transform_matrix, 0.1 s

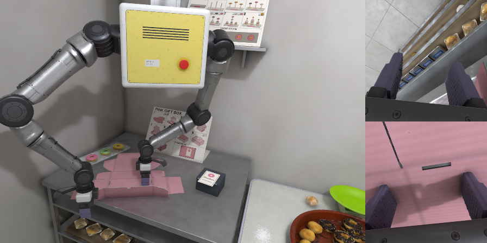R 148 65 15, 0 0 -100, -100 1 0, 91. L -83 308 31, 0 0 -100, 100 0 0, 60. Base. Camera -911 87 722, 92 -18 -34, -17 -98 5
right matrix: -0.011 -1.000 0.000 0.148 -1.000 0.011 0.003 0.065 -0.003 0.000 -1.000 0.015; gripper: 0.091
left matrix: 0.001 1.000 0.003 -0.083 1.000 -0.001 -0.003 0.308 -0.003 0.003 -1.000 0.031; gripper: 0.060
base: 0.000 0.000 0.000

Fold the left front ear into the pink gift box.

right matrix: 0.002 -1.000 -0.001 0.144 -1.000 -0.002 0.000 0.061 0.000 0.001 -1.000 0.004
left matrix: 0.010 1.000 0.003 -0.064 1.000 -0.010 -0.003 0.311 -0.003 0.003 -1.000 0.031
